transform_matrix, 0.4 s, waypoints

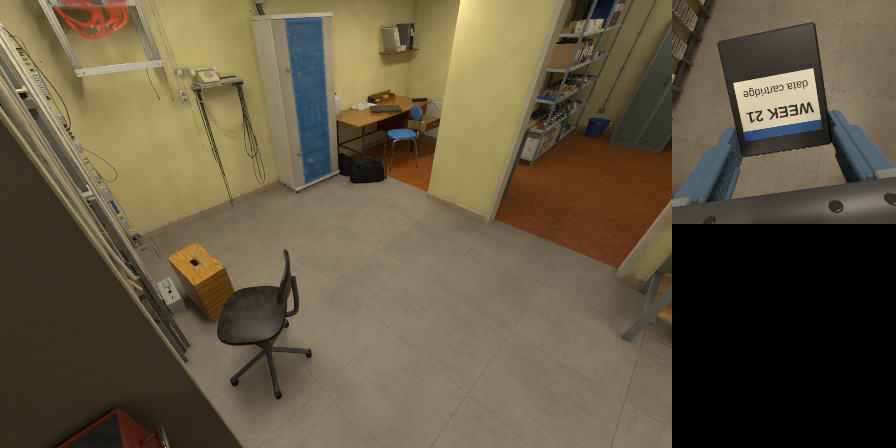R 588 -81 598, 53 -30 -79, -49 -87 0, 79. Base. Camera -737 -894 1330, -1 -81 -59, -100 4 -5
matrix: 0.689 -0.494 0.531 0.588 -0.390 -0.870 -0.303 -0.081 0.611 0.002 -0.791 0.598; gripper: 0.079
base: 0.000 0.000 0.000

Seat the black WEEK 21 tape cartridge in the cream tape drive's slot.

matrix: 0.688 -0.494 0.531 0.588 -0.390 -0.869 -0.304 -0.081 0.612 0.002 -0.791 0.598; gripper: 0.069
base: 0.123 -0.005 -0.138
